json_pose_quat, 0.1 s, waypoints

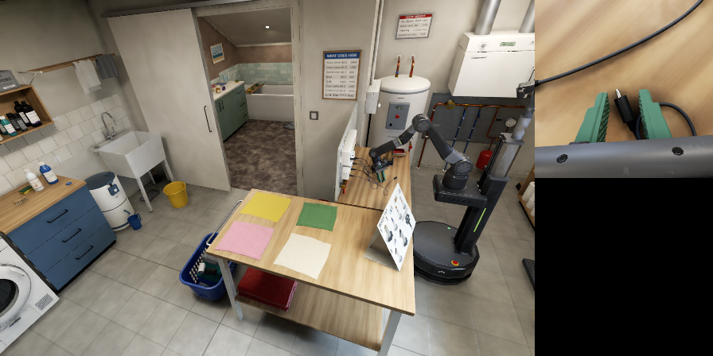R 544 106 17, -38 33 -86, 65 76 0, 31. Base. Camera 601 1948 1252, 37 -74 -56, -92 -39 -9
{"arm": {"position": [0.544, 0.106, 0.017], "rotation": [0.244, -0.335, -0.906, -0.090], "gripper": 0.031}, "base": [0.000, 0.000, 0.000]}

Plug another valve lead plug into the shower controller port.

{"arm": {"position": [0.553, 0.102, 0.016]}}
